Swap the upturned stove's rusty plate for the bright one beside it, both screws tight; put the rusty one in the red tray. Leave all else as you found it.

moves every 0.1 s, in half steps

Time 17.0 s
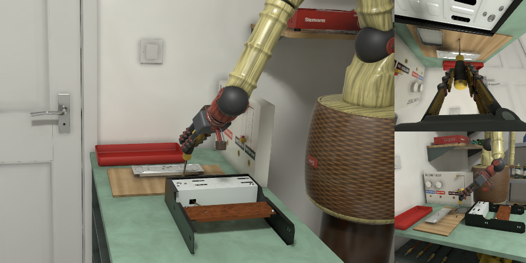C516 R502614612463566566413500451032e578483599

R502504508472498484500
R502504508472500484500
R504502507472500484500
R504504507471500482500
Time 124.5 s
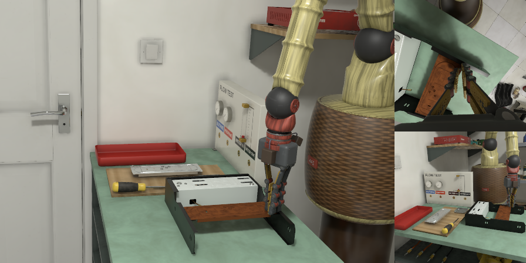C516 R558637554500600500572500431008e587471584

R503496503498500500497
hold
R501490504
R500486502
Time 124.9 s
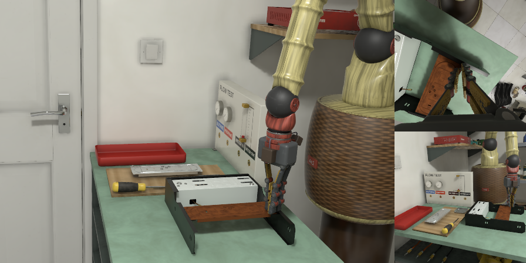C516 R558636554500600499572499431007e587471584

R500480502
R502478501
R502476501
R503476503
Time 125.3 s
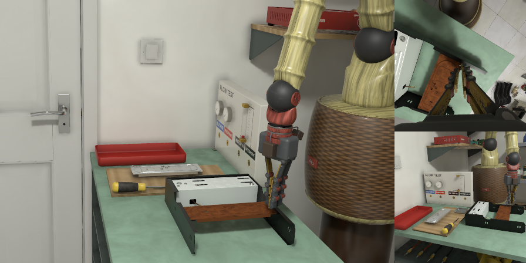C516 R558632554500600499572499431007e589468586

R500482502
hold
hold
R492488516
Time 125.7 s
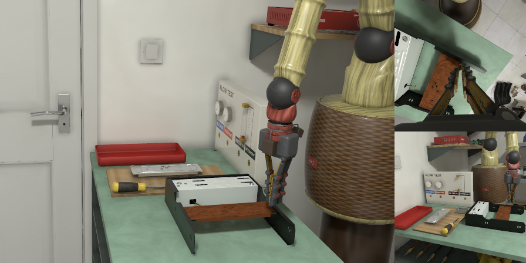C516 R558631554500600499572499431007e589467586

R483476531
R469470551
R458472567
R446482585502502500500
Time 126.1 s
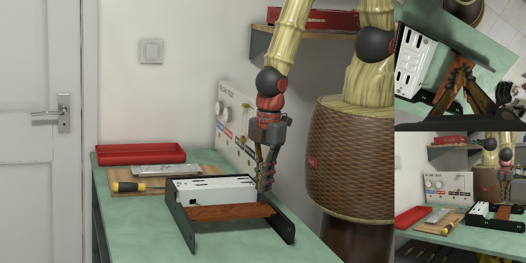C516 R552626563500600499572499431007e587463594

R440492594
R435498600502502501500
R433498600500504502500
R436498601
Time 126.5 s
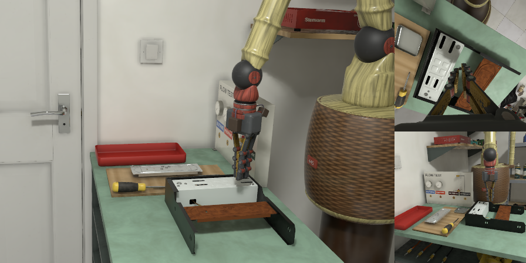C516 R536625586501600499570499429007e580462606

R436498601
R436498601502502501500
R434498602
R434498602502500501500
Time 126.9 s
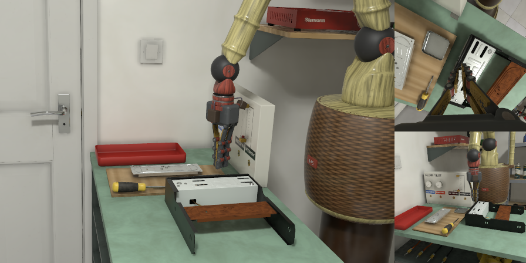C516 R522625607501600499570499428007e572464619

R433500600502498501500
R440508594
R444514585
R448522578
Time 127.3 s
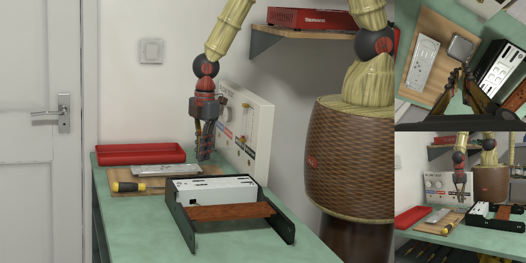C516 R509628626501600499570499429007e565468630

R453526573
R461530563
R469526552
R486522538
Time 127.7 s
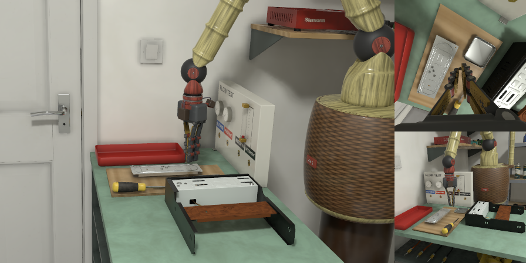C516 R501634638501600499570499429007e558476638

R502516526
R513514520
R516514517
R517514512
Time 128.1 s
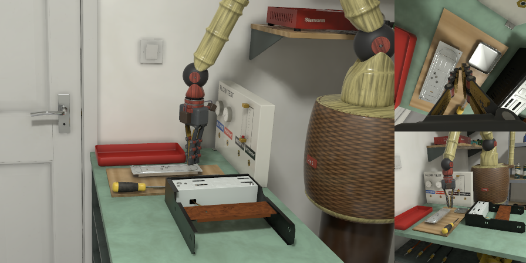C516 R503637642500600500570500429007e557478641

R515512511
R508506508
R505500503
hold
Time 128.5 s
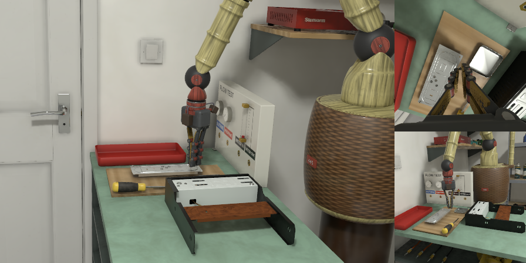C516 R504640644500600500570500429007e557479642

hold
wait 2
R503496497
hold
hold
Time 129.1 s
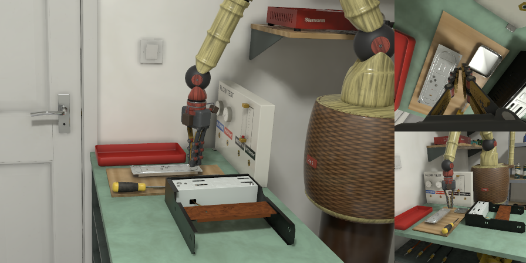C516 R504639644500600500570500429007e557479642

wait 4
R502496500500498500500
hold
R507500503
R513506511
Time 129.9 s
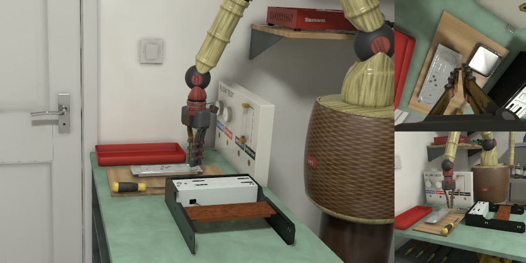C516 R505640644500600500571500430007e557479642

R519510518
R519510520
R517510519
R513510513
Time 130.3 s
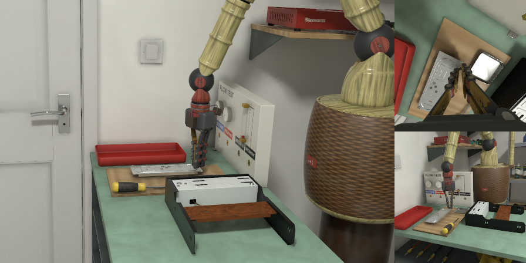C516 R507642647500600500571500430007e557480644

R510508506
R504504501
R502500500
R504498499
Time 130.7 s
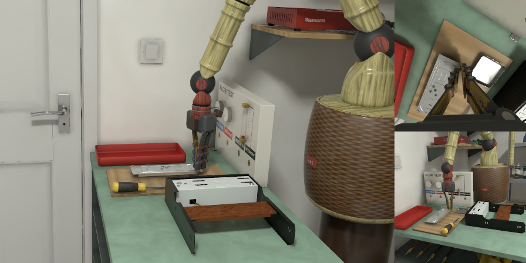C516 R509644649500600500571500430007e556481645

R506498501
hold
R504496501
R504496499
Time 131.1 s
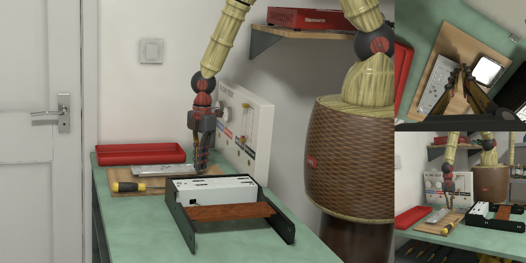C516 R509644649500600500571500430007e556481645

R504498499
hold
R502500500
R502502500
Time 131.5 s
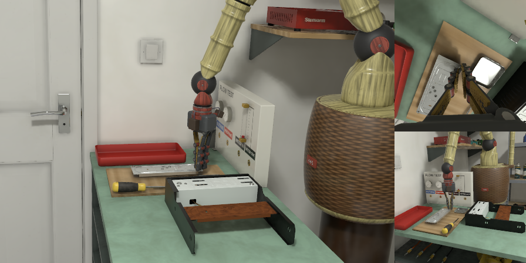C516 R509644649500600500571500430007e556481645

hold
hold
hold
R502496500500500500513
hold
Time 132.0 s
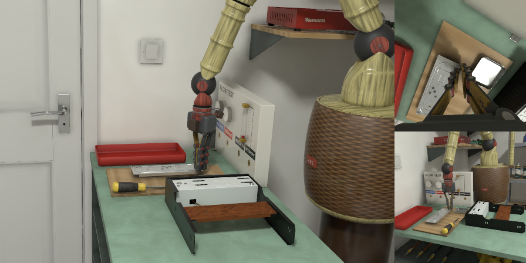C516 R509645649500600500571500430007e556482645

hold
hold
hold
hold
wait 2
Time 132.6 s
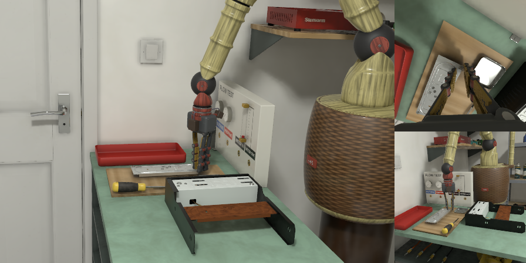C516 R509645649500600500571500430020e556482645

R495480497
R490462492500502500503
R487442478500504502500
R493432463501508504513
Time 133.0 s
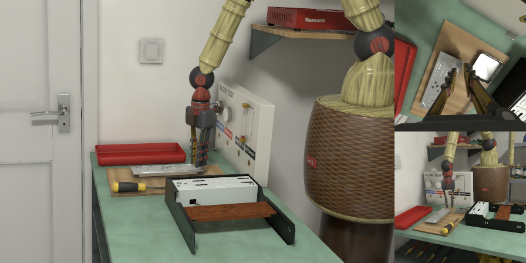C516 R507639647500600500570500429020e558477644

R500426440499512506500
R514432419497514507524
R526454401498512509500
R536478391498510509522
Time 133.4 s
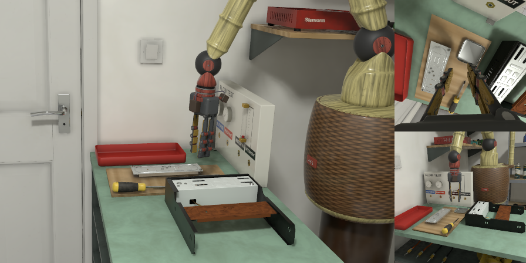C516 R509626631494600500563504423044e567466634

R541494388496508507500
R540498390494506508516
R540498392494506508500
R544498391492504508520
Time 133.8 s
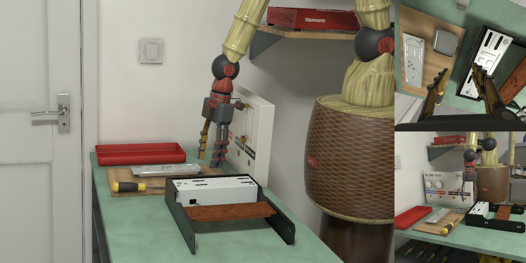C516 R517625608488599498558506419068e573463621

R542498389490504509500
R542498389489504507517
R540498392489504505500
R539500396489504505515
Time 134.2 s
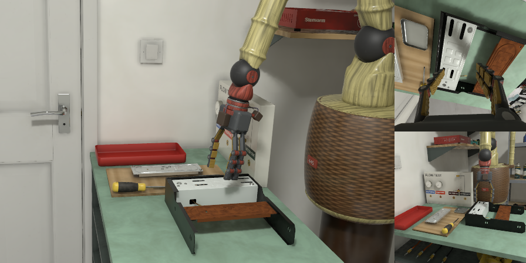C516 R526625584482598492555504417091e579463609

R535500412491508504500
R528500426492510502500
R521500440494514501500
R519502448496518501500
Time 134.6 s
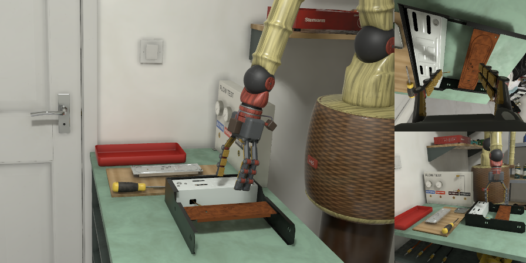C516 R531625569480597489550501414099e585464601

R518504453498522500500
R516506455498526500500
R514506462498524500500
R512504471498518500500
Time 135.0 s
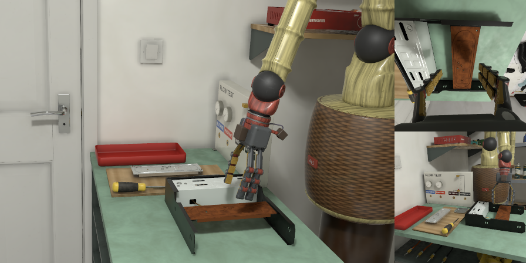C516 R534627558477597493533500405099e591470597

R507500486498510500500
hold
hold
R500496502
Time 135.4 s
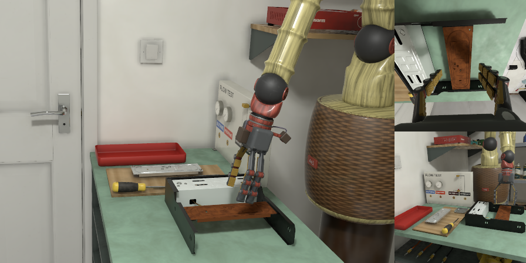C516 R535628556477597493528500404099e593471597

hold
hold
hold
hold
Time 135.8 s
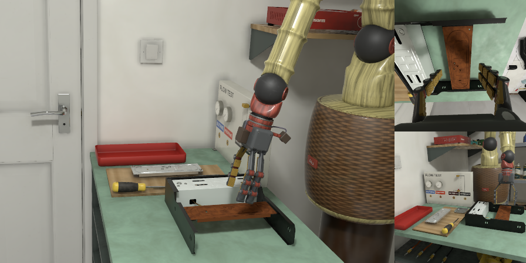C516 R535628556477597493528500404099e592471596

R501496506
hold
hold
hold
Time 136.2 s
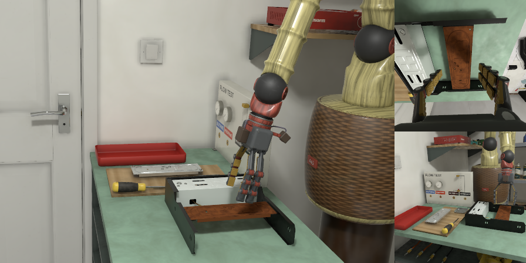C516 R535628556477597493528500404099e592471597

R497516503500500500497
R492532502500500500493
R490542502
R490536500500500500489
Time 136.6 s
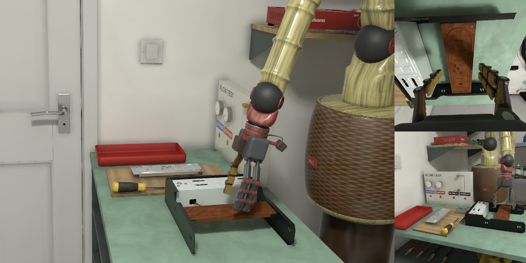C516 R533635556477597493528500404099e589475595

R493530504
R497522503
R500510502
hold
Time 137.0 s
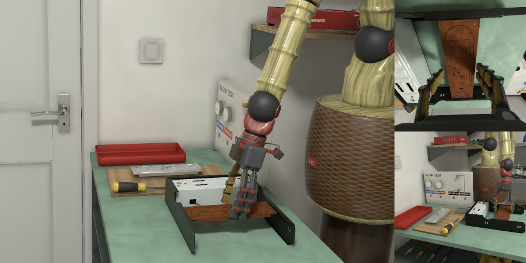C516 R532639556477597493528500404088e587480593

hold
R501498504500500500480
R500498502
hold
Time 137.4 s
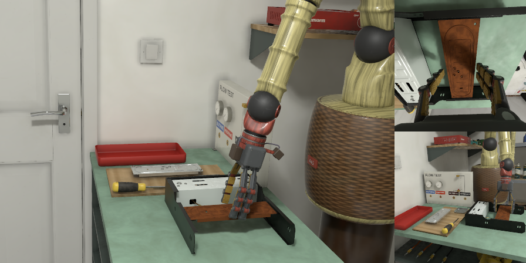C516 R532639556477597493528500404088e587480593

hold
hold
R503496503
hold
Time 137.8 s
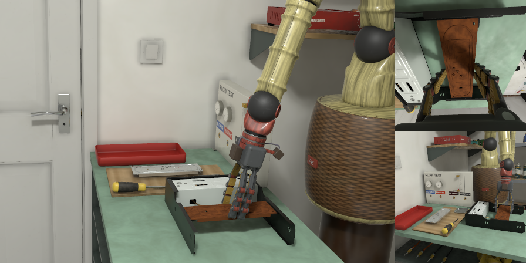C516 R532639556477597493528500404076e587480593

hold
hold
R500496502498500500490
hold
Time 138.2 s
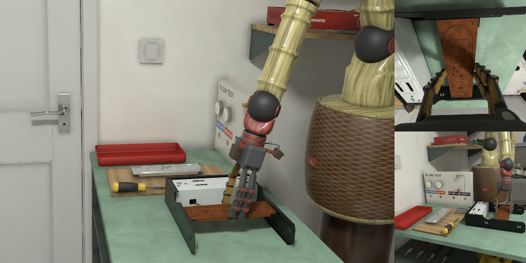C516 R532639556477597493528500404075e587480593

hold
R502496501500500502500
hold
hold
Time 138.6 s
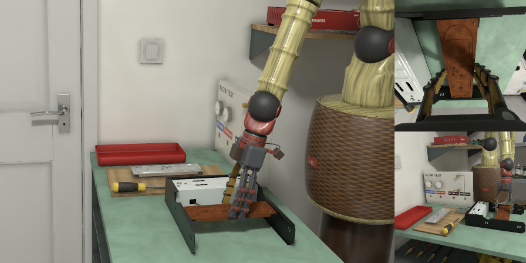C516 R532639556477597493528500404075e588480594

R501498504
hold
hold
hold
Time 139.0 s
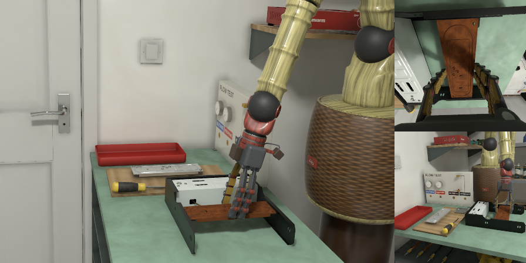C516 R532639556477597493528500404075e587480594

R501480504
R499462506500498500500
R490452521500492500500
R479454542500486500500
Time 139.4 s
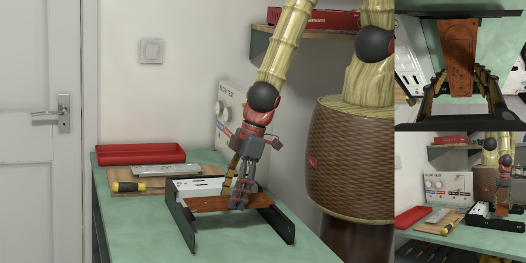C516 R531632558477597492532500405075e588475596

R467456561500480498500
R458456574500478498500
R448464586
R440474596502498501500
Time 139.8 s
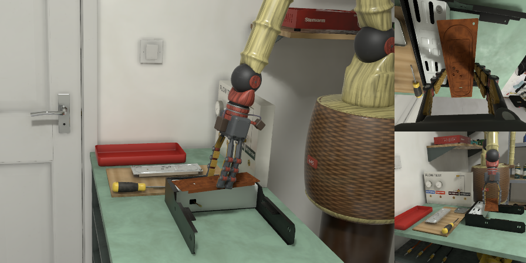C516 R522625572479597489543499410075e579465603

R437484601502510501500
R436490603500520502500
R434494604500524502500
R432496604502524501500
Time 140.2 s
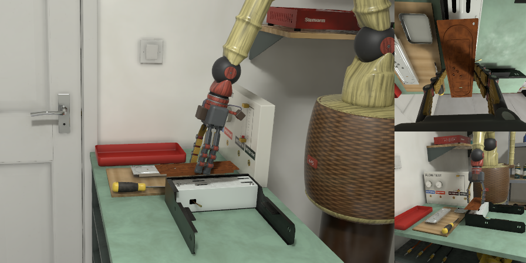C516 R508624593477597491532499405075e573465615

R432498604502524500500
R432498602500524500500
R436498603502520501500
R436496603502518501500
